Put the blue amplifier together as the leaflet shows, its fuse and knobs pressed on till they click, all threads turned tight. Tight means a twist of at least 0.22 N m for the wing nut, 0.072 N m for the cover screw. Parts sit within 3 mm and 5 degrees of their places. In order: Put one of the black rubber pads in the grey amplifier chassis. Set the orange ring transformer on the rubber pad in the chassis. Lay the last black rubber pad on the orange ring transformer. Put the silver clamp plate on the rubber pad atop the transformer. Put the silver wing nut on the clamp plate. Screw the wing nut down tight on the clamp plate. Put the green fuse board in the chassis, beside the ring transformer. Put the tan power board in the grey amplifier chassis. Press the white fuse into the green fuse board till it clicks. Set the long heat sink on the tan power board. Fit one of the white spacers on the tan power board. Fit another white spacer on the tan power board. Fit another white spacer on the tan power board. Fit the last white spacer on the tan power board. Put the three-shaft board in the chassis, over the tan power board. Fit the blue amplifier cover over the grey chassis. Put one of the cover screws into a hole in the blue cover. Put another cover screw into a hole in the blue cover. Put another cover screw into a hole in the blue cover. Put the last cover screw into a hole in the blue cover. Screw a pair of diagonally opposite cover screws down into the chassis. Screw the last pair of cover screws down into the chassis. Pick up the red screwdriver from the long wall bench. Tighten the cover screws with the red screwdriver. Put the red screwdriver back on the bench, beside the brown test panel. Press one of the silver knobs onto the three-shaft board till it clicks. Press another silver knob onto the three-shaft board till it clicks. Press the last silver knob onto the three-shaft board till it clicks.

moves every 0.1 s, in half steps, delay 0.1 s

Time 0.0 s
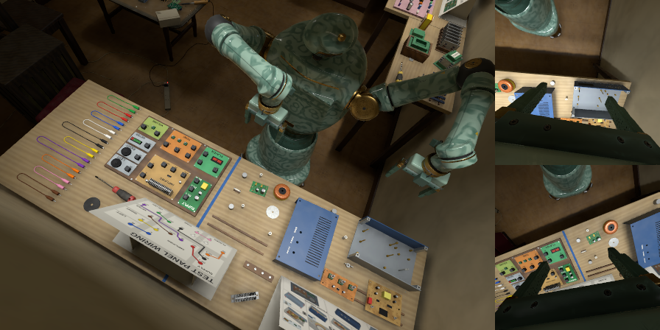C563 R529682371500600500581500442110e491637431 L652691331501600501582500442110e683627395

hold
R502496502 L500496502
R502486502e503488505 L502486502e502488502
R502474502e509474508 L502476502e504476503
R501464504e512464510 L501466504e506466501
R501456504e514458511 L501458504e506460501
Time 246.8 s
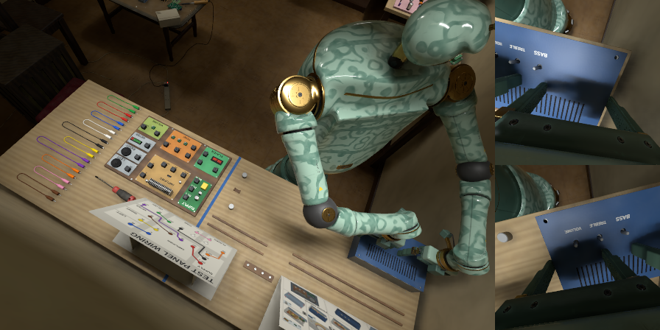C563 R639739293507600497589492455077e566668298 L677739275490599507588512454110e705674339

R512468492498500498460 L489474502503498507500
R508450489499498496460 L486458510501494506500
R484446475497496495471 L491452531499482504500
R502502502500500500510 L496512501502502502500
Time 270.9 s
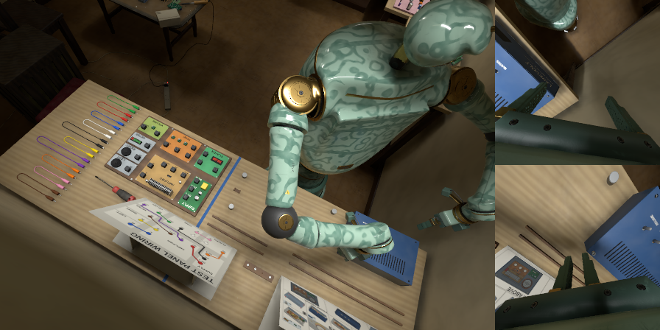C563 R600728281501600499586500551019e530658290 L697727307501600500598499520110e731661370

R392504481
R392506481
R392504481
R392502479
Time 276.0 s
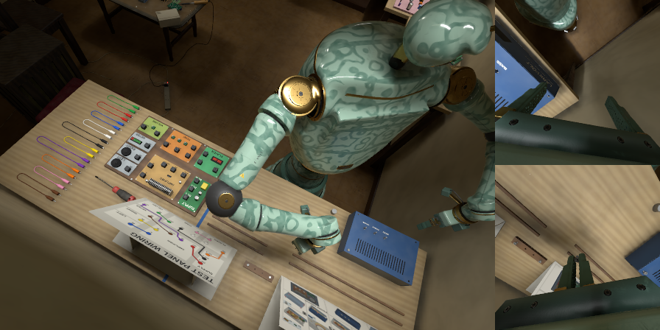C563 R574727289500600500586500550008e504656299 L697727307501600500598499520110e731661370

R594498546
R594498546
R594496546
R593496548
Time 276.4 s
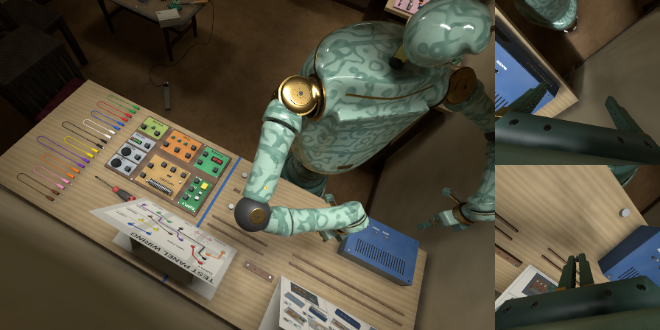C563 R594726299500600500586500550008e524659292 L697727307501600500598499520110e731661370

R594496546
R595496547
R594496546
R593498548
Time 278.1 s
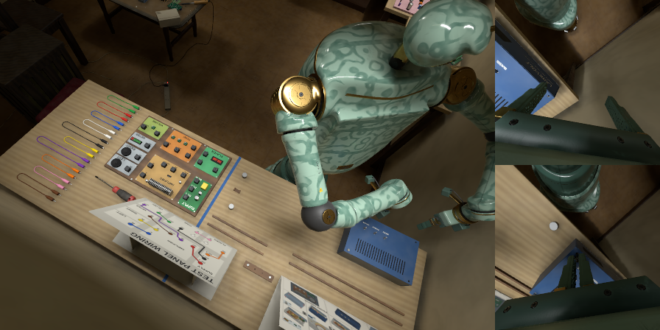C563 R632734317500600500586500551008e564667296 L697727307501600500598499520110e731661370

R500508500
R500506502
R500506502
R500506502
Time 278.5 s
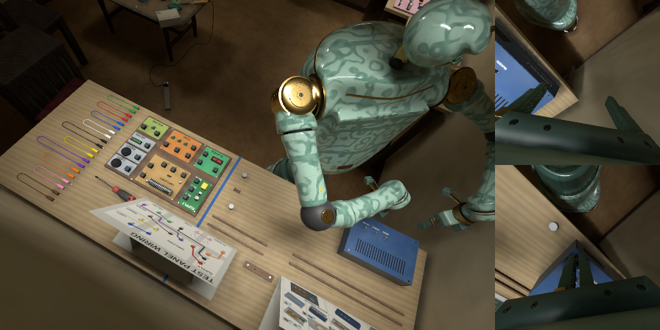C563 R631736317500600500586500551008e564668297 L697727307501600500598499520110e731661370

R500504500
hold
hold
R498502500
R498506500
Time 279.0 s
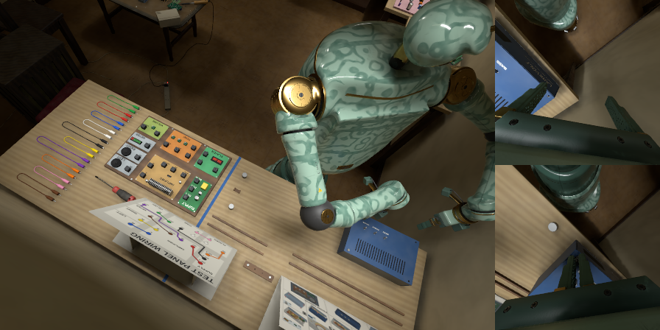C563 R632737317500600500586500551008e564668297 L697727307501600500598499520110e731661370

R500506500
R500504500
hold
hold
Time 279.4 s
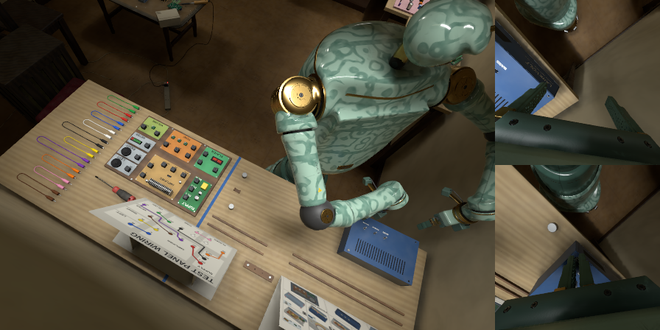C563 R631738317500600500586500551008e564669297 L697727308501600500598499520110e731661370

R500500500500500500510 L482502485500476500460
L463504467500450500460
L449506455500434500460e466532448
R498496500 L444506450500428500460e461532443
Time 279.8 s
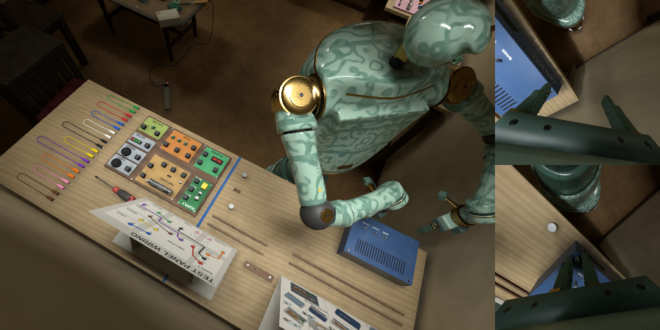C563 R631738317500600500586500551018e564669297 L692728303501600500590499543070e727665363

R498476500 L440506449500424500460e458526440
R492456497500502500500 L440506447500422500478e456522440
R464452484500504500500 L442506447498422500500
R434462470502508502500e436476471 L444506450498426500500
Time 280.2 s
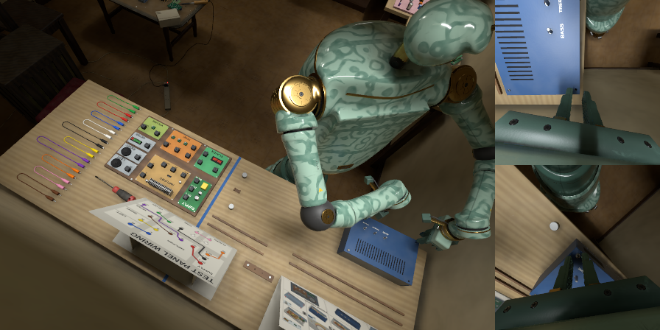C563 R630732317500600500587500550018e561664294 L680730292500600501553499585019e717670350

R416476459502508502500e415484475 L449504457498436500500
R408490456500510500500 L461504467500450500500
R406498456500510500500 L479502482500472500500
R406500456500510502500
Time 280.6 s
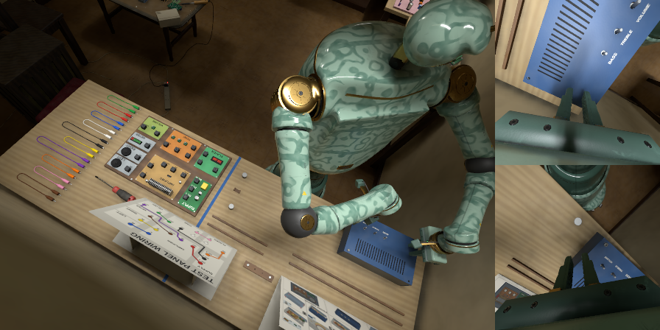C563 R612728308501600500590500544018e541661290 L670731283501600501513499599019e710672342

R406500454500510502500 L500498502
R406500454500510502500
R404500455500508502500
R406498456500508500500
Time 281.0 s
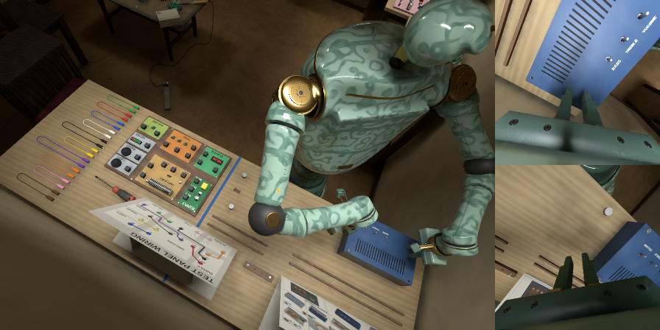C563 R592728298500600500593500537018e520658292 L670731283501600501511499599019e710672342

R406498456500510500500
R406500456500510502500
R406500454500510502500
R406498454500510500500
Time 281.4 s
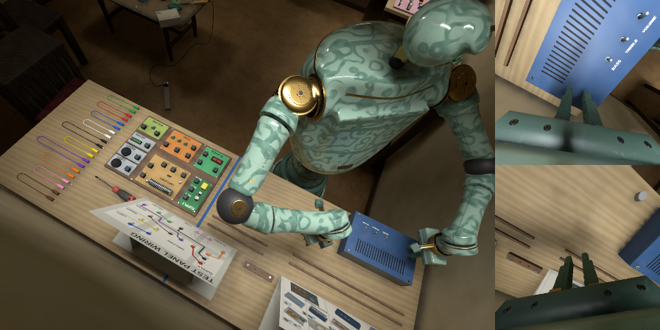C563 R572727289500600500595500531018e501653300 L670731283501600501512499599019e710672343

R406498456500510500500
R408500456500508502500
R416500459500508502500
R425498465500508500500
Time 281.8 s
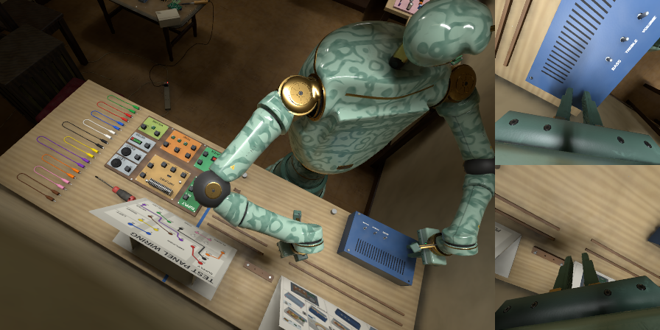C563 R552727279500600500597500525018e489649308 L670731283501600501512499599019e710672343

R440498471500506500500
R457500480500504502500
R477500490
R494498497500502500500
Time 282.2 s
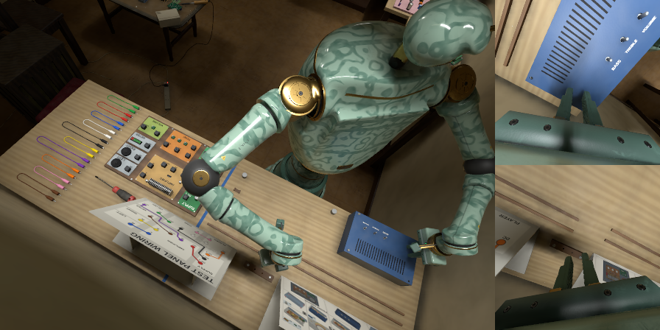C563 R540727274499600500598501521018e485647312 L670731283501600501512499599019e710672343

R500498500
hold
hold
B500499494
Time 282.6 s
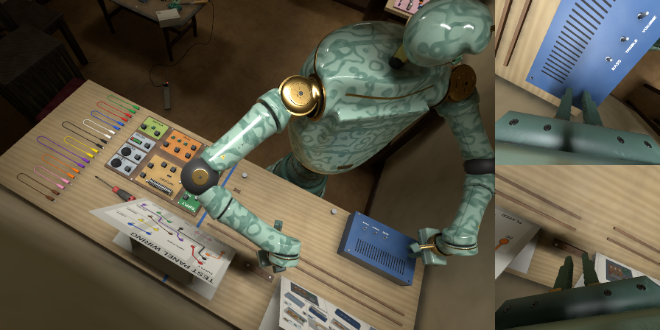C563 R540727273500600500598500520018e485647312 L670731283501600501512499599019e710672342

B499498484
B499497473
B498495463
B498494453
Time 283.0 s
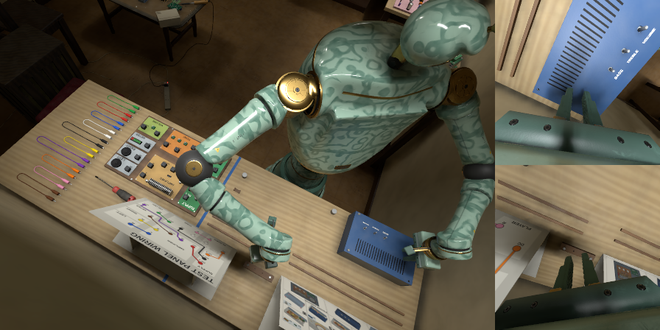C563 R530727278499600500599501513018e478647321 L661731278501600501519499598019e705672335

B497493443
B497492435
B497492430
B496491425
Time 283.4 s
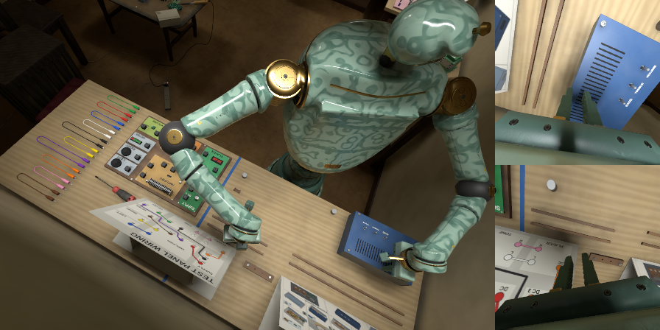C563 R508727294500600500600500494018e465647345 L636731269501600500537499593019e690672316

B496490422
B496490420
B496491421
B496491423
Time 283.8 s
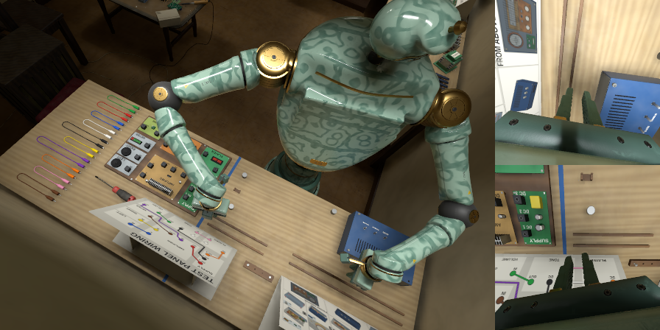C563 R484727319500600500596500471018e455647379 L603731265501600500558499582019e667672298

B496491427
B497491432
B497492439
B497494448
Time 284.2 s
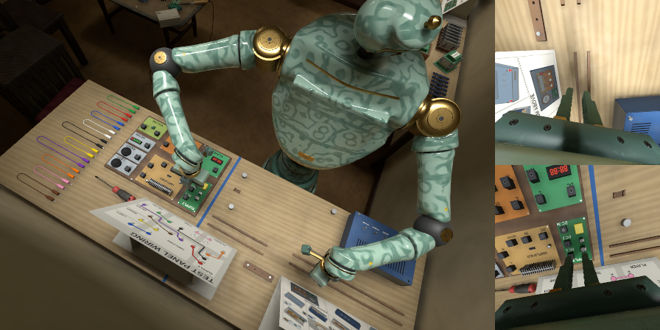C563 R469727344500600500588500452018e452647409 L574731268501600500573499568019e644672287

B498495457
B499496468
B499497479
B499499490
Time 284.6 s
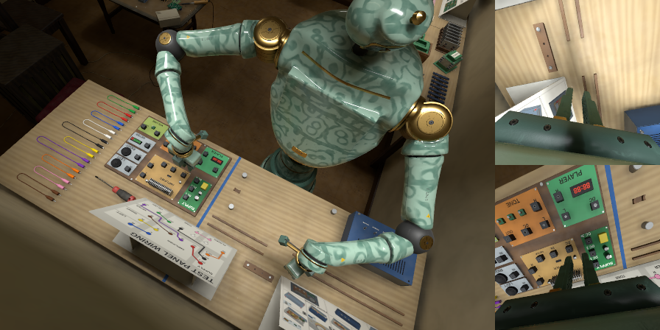C563 R464727358500600500582500443018e453647424 L561731271501600500580499560019e632672283

hold
hold
hold
hold
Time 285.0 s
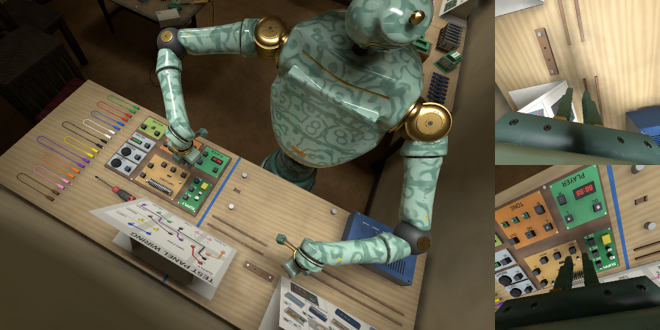C563 R464727359500600501582500443018e454647425 L560731271501600500580499560019e631672283

hold
hold
L482508501
L461520501
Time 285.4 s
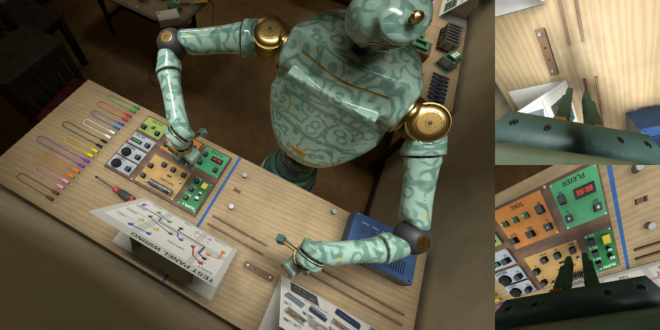C563 R464727359500600501582500443018e454647425 L559731271501600500580499560019e630672283

L438530504
L426536504500498500500
L418538504
L416540504500498502500
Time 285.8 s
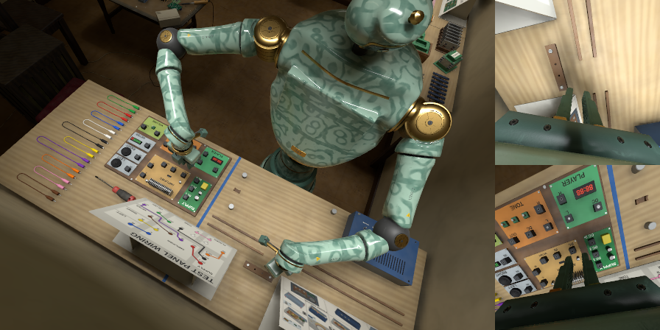C563 R464727359500600501582500443018e454647425 L544739272502600501579498561019e614675287

L420538503
L431532502
L445524503
L459518503
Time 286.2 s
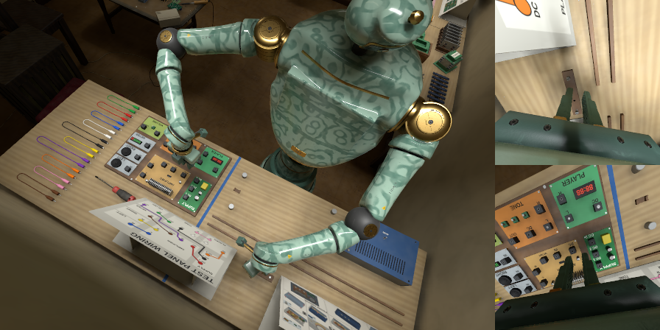C563 R464727359500600501582500443018e454647425 L530746272502600501579498561019e596675295

L478508500498498502500
L494502499
hold
hold
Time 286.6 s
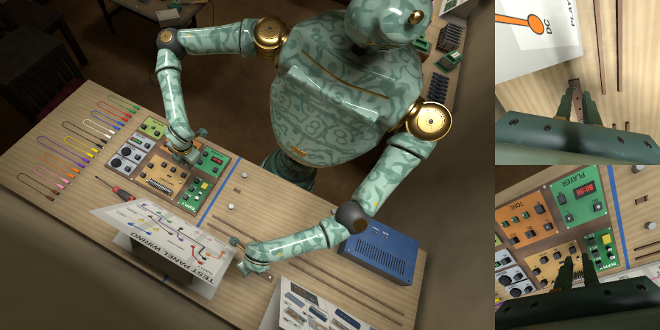C563 R464727359500600501582500443018e454647425 L527748272501600500579499562019e592674296

L494514497
L490528496
L492528499
L496518499
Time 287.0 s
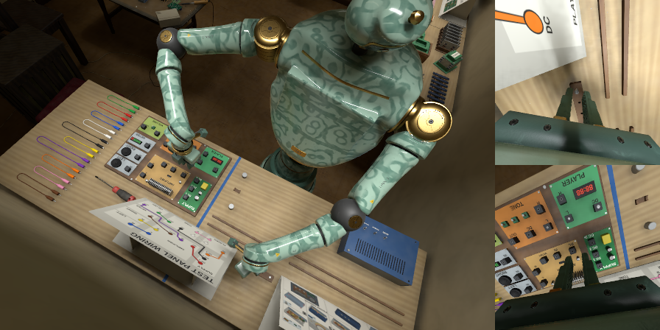C563 R464727359500600501582500443018e454647425 L525752272501600500579499562019e588674299

L500508498498500502500
hold
L502500500
hold
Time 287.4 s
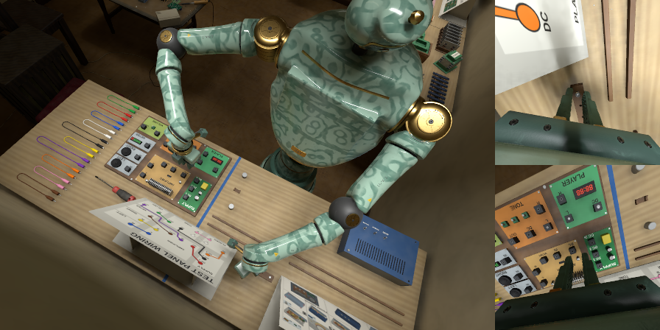C563 R464727359500600501582500443018e454647425 L525753271500600499579500562019e588674300

L500500502500500500481
hold
hold
hold
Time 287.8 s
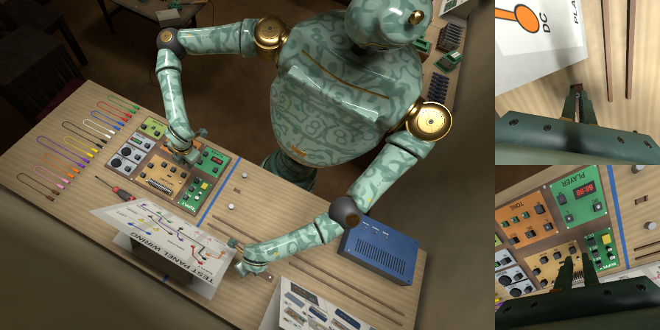C563 R464727359500600501582500443018e454647425 L525753272500600499579500562008e587674300

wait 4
L502498500
L502488500
L502474500500502500500
L502454500500504500500
L502434500500508500500
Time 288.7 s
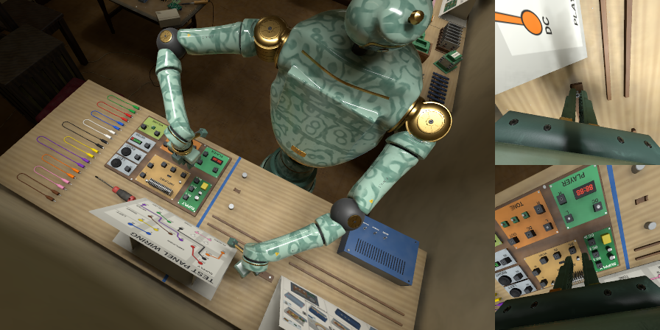C563 R464727359500600501582500443018e454647425 L525750272500600499579500561008e591674297

L514416502502510500500
L532408503502512498500
L560424506502514498500e575488454
L583450510500514498500
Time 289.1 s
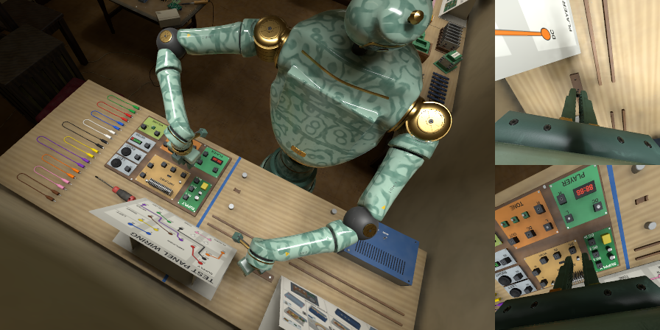C563 R464727359500600500582500443018e454647425 L530732272499600499584501555008e603672289

L601474513502514498500
L607490514502514498500
L609498515502512498500
L609498515502512498500
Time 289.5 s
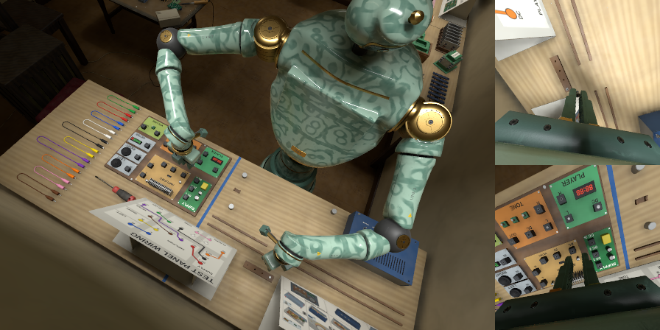C563 R464727359500600500582500443018e454647425 L551727275499600499589501546008e626672284

L607498514500514498500
L607498514500514498500
L609498515502514498500
L609498515502514498500
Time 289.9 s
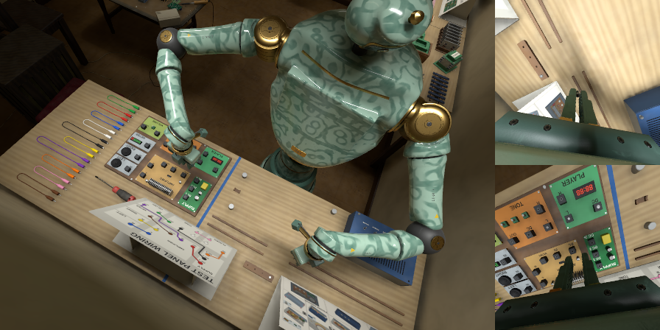C563 R464727359500600500582500443018e454647425 L574727278499600499593501537008e649669284

L609498515500514498500
L607498514500512498500
L607498514500512498500
L607498512500514498500
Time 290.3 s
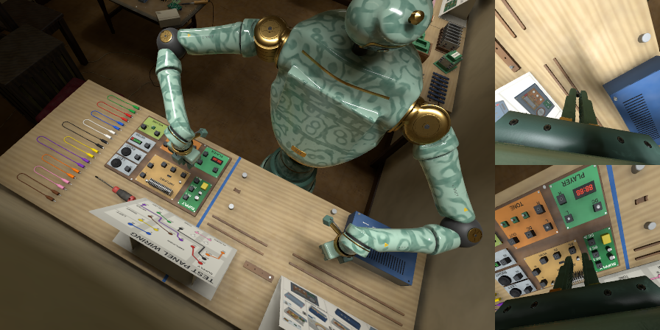C563 R464727359500600500582500443018e454647425 L597726281500600499596500528008e671660290

L609498515500514500500
L607498514502514500500
L605496514500514500500
L605496512500512498500
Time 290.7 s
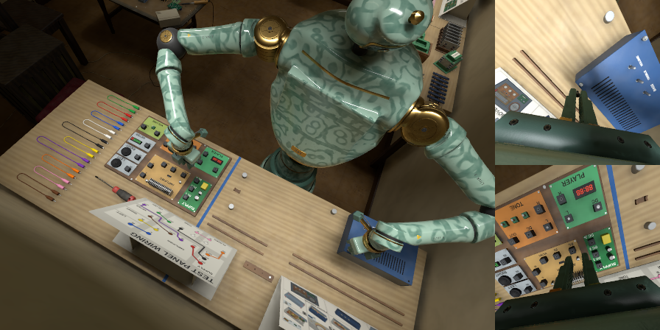C563 R464727359500600500582500443018e454647425 L619726284500600499598500517008e687641298

L607498512500512498500
L607498514500514500500
L605496514500514500500
L605496514500512500500
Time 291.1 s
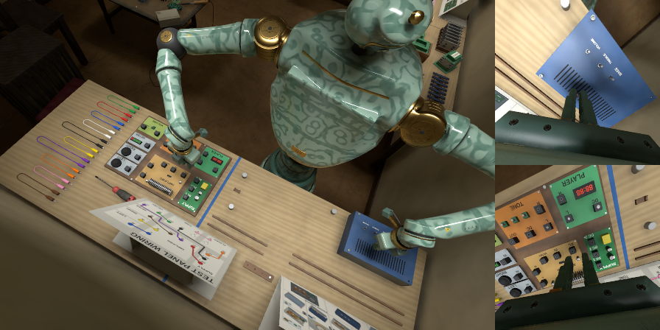C563 R464727359500600501582500443018e454647425 L643725287500600499600500507008e693619306

L605496514500512500500
L605498512500514500500
L607498512500514500500
L605500514500512498500
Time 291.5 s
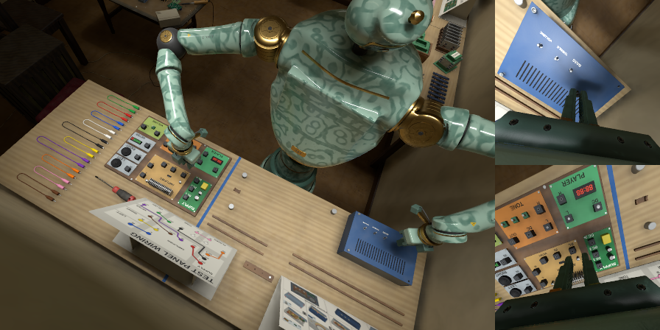C563 R464727359500600500582500443018e454647425 L665725290500600500600500498008e693605311

L593510512500512498500
L580524510500512500500
L552534507500508500500
L524534502500506500500
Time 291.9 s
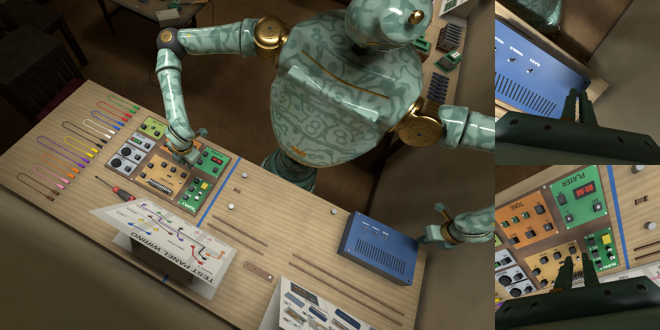C563 R464727359500600500582500443018e454647425 L684728292500600500599500490008e692604310

L506522501
hold
hold
hold
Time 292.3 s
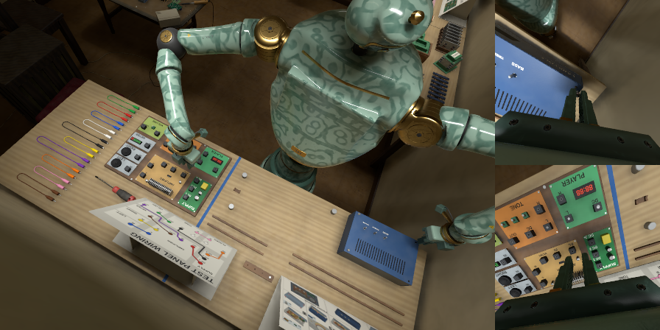C563 R464727359500600501582500443018e454647425 L685732293500600500599500488008e693607310

hold
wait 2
L498500498
hold
L500500500
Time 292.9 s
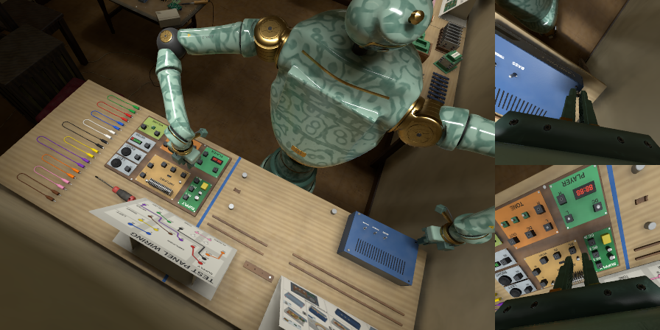C563 R464727359500600501582500443018e454647425 L685732292500600500599500488008e693607309

hold
hold
L499504504500500498500
L499510508
L499512506
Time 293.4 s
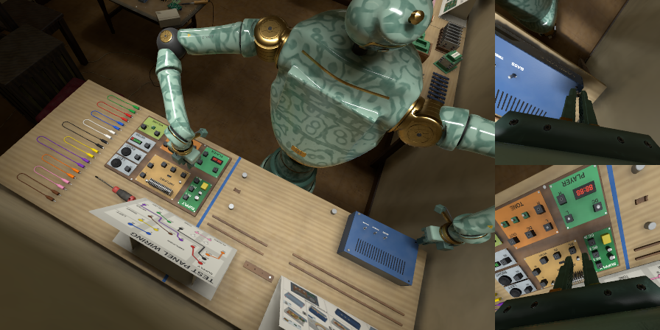C563 R464727359500600501582500443018e454647425 L685733293501600500599499488008e693608309

L499512504502500500500
L500508502
L500506500
L500506500
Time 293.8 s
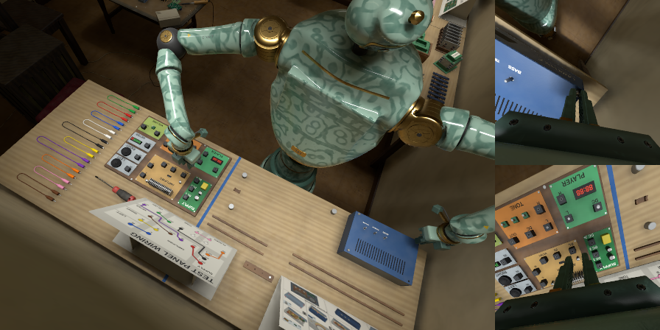C563 R464727359500600501582500443018e454647425 L685735293501600501599500488008e693610309

L500508500
hold
hold
hold
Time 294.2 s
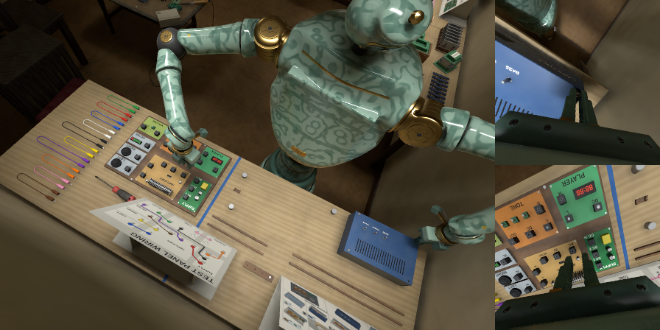C563 R464727359500600501582500443018e454647425 L685737293500600501599500488008e693611308

L500502500
L500506500
hold
L502502500
hold
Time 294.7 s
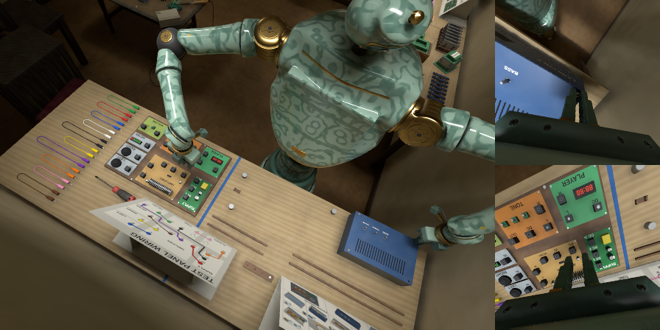C563 R464727359500600501582500443018e454647425 L685738293500600501599500488008e694612308

L502500500
hold
hold
L502500500500500500511
hold
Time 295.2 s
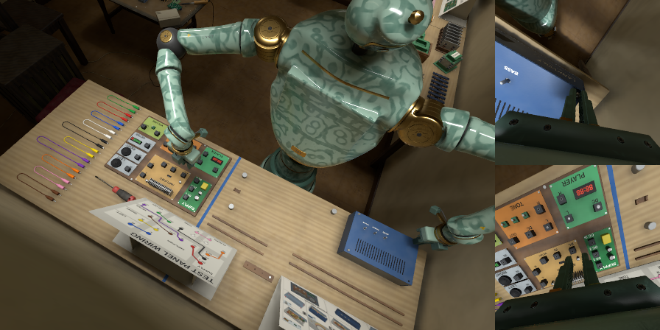C563 R464727359500600501582500443018e454647425 L685738293500600501599500488013e694612308

hold
hold
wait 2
L498486500500502500500
L494462499500506500500
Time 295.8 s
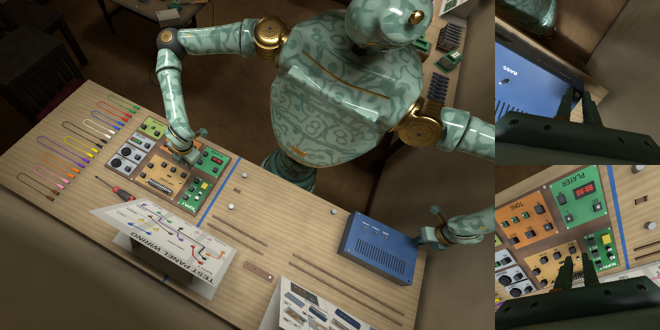C563 R464727359500600501582500443018e454647425 L685737293500600501599500487019e693611308

L472452495500516500500e497460516
L437458487500528500500
L410474481500538500500
L396492478500542500500
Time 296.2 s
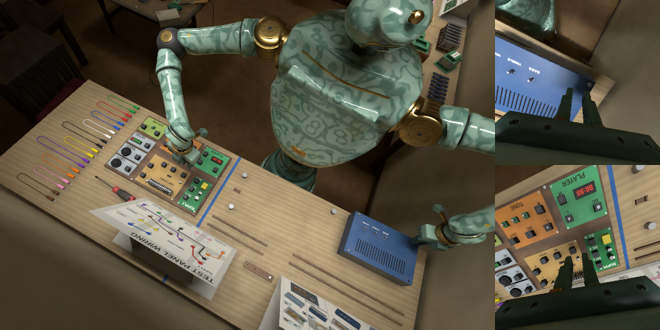C563 R464727359500600500582500443018e454647425 L673728291501600501595500469019e693606310

L392502478502542500500
L392502478502542500500
L394502478500542500500
L394502478500542502500
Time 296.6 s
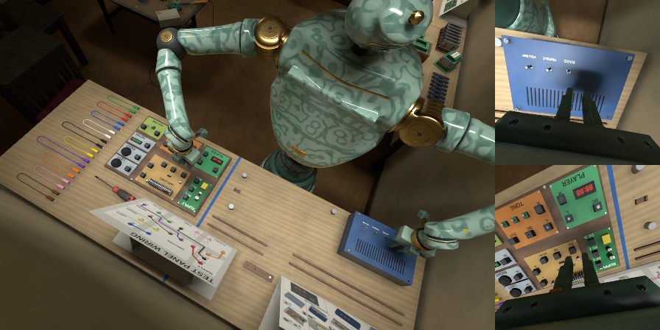C563 R464727359500600501582500443018e454647425 L650729285501600501580500440019e693619305

L394502478500540502500
L394504478500540500500
L392504478500542500500
L394502478500542500500
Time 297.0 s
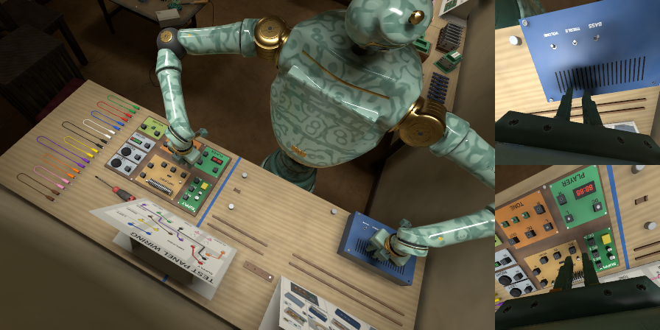C563 R464727359500600501582500443018e454647425 L627730281501600501558501419019e688641299

L395502476500542500500e439600467
L395504476500542500500
L393502476498542500500
L394502478498542502500
